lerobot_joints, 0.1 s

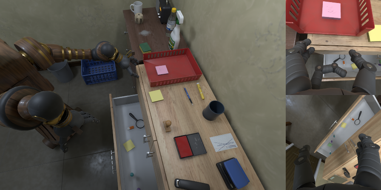R joints 115 -22 3 10 -115 -65, 652 31 708, 0 0 -100, 0 100 0, 126, tips 0 -75 145, 23 74 147, 0 74 147, -23 74 147. L joints 32 54 114 32 -110 139, 566 531 546, 50 41 -76, 67 -74 5, 94, tips 0 53 145, 23 -66 146, 0 -59 146, -23 22 97. Torso joints 452. Camera 940 26 1271, -27 44 -86, 83 55 2
{"right_j1.pos": 114.7, "right_j2.pos": -22.4, "right_j3.pos": 2.6, "right_j4.pos": 10.1, "right_j5.pos": -115.2, "right_j6.pos": -65.1, "right_grip.pos": 100, "right_thumb_x.pos": 0.0, "right_thumb_y.pos": -75.3, "right_thumb_z.pos": 145.1, "right_index_x.pos": 23.0, "right_index_y.pos": 73.6, "right_index_z.pos": 146.7, "right_middle_x.pos": 0.0, "right_middle_y.pos": 73.6, "right_middle_z.pos": 146.7, "right_ring_x.pos": -23.0, "right_ring_y.pos": 73.6, "right_ring_z.pos": 146.7, "left_j1.pos": 32.3, "left_j2.pos": 53.8, "left_j3.pos": 114.1, "left_j4.pos": 32.0, "left_j5.pos": -109.8, "left_j6.pos": 139.0, "left_grip.pos": 75, "left_thumb_x.pos": 0.0, "left_thumb_y.pos": 53.1, "left_thumb_z.pos": 144.7, "left_index_x.pos": 23.0, "left_index_y.pos": -65.6, "left_index_z.pos": 146.3, "left_middle_x.pos": 0.0, "left_middle_y.pos": -59.0, "left_middle_z.pos": 146.3, "left_ring_x.pos": -23.0, "left_ring_y.pos": 21.7, "left_ring_z.pos": 97.5, "t1.pos": 452.5}

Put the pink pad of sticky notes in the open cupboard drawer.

{"right_j1.pos": 114.7, "right_j2.pos": -22.4, "right_j3.pos": 2.6, "right_j4.pos": 10.1, "right_j5.pos": -115.3, "right_j6.pos": -65.1, "right_grip.pos": 100, "right_thumb_x.pos": 0.0, "right_thumb_y.pos": -75.3, "right_thumb_z.pos": 145.1, "right_index_x.pos": 23.0, "right_index_y.pos": 73.6, "right_index_z.pos": 146.8, "right_middle_x.pos": 0.0, "right_middle_y.pos": 73.6, "right_middle_z.pos": 146.8, "right_ring_x.pos": -23.0, "right_ring_y.pos": 73.6, "right_ring_z.pos": 146.8, "left_j1.pos": 40.2, "left_j2.pos": 48.9, "left_j3.pos": 102.5, "left_j4.pos": 25.8, "left_j5.pos": -108.6, "left_j6.pos": 128.3, "left_grip.pos": 75, "left_thumb_x.pos": 0.0, "left_thumb_y.pos": 52.7, "left_thumb_z.pos": 144.8, "left_index_x.pos": 23.0, "left_index_y.pos": -65.3, "left_index_z.pos": 146.0, "left_middle_x.pos": 0.0, "left_middle_y.pos": -59.1, "left_middle_z.pos": 146.2, "left_ring_x.pos": -23.0, "left_ring_y.pos": 21.6, "left_ring_z.pos": 98.3, "t1.pos": 452.5}
